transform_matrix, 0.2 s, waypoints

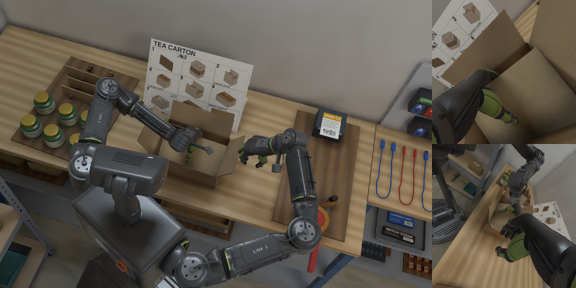R 481 -87 242, -1 0 -100, -33 94 0, 30, tips 15 24 124, 21 69 125, 4 69 125, -12 70 121, -28 72 109. L 454 160 81, -3 0 -100, -93 -37 3, 92, tips 15 6 125, 24 -101 125, 6 -100 125, -10 -40 66, -22 -39 59. Base. Camera -219 -421 1582, 43 30 -85, 66 -75 7
right matrix: -0.944 -0.330 -0.006 0.481 -0.330 0.944 0.002 -0.087 0.005 0.003 -1.000 0.242; gripper: 0.030; thumb: 0.015 0.024 0.124; index: 0.021 0.069 0.125; middle: 0.004 0.069 0.125; ring: -0.012 0.070 0.121; little: -0.028 0.072 0.109
left matrix: 0.373 -0.927 -0.031 0.454 -0.928 -0.373 0.003 0.160 -0.014 0.027 -1.000 0.081; gripper: 0.092; thumb: 0.015 0.006 0.125; index: 0.024 -0.101 0.125; middle: 0.006 -0.100 0.125; ring: -0.010 -0.040 0.066; little: -0.022 -0.039 0.059
base: 0.000 0.000 0.000

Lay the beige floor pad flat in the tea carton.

right matrix: -0.944 -0.330 -0.006 0.481 -0.330 0.944 0.001 -0.087 0.005 0.003 -1.000 0.242; thumb: 0.015 0.024 0.125; index: 0.021 0.069 0.126; middle: 0.004 0.068 0.125
left matrix: 0.373 -0.928 -0.001 0.456 -0.928 -0.373 0.012 0.160 -0.011 -0.004 -1.000 0.082; ring: -0.010 -0.040 0.067; little: -0.021 -0.039 0.059
